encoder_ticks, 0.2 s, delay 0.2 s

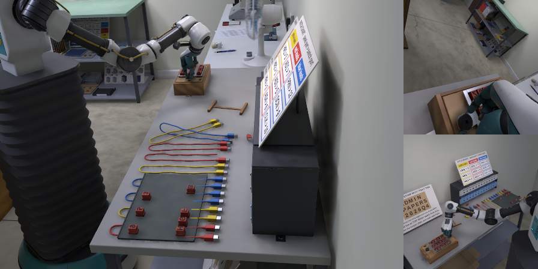R joints 44 19 65 52 -102 -74, 561 -290 929, 0 0 -100, 25 97 0, 19, tips 16 23 124, 15 70 125, 6 43 74, -10 40 66, -21 39 60. Torso joints 403. Base. Camera -581 -1591 1570, 59 65 -48, 71 -70 -7
2551,2265,2785,2638,891,1208,19,16,23,124,15,70,125,6,43,74,-10,40,66,-21,39,60,403,0,0,2048

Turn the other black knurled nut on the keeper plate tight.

2604,2253,2689,2625,850,1085,20,16,22,125,15,70,125,6,43,75,-10,41,65,-21,39,60,403,0,0,2048
